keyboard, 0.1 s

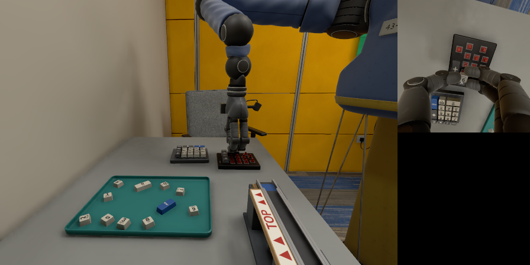R 117 237 596, -1 100 0, 11 0 -99, 7, tips 0 -17 159, 15 10 159, -15 16 161. Base. Camera 286, 0 29 96, 100 1 0

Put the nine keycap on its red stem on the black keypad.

> d1 f3 w1 x7
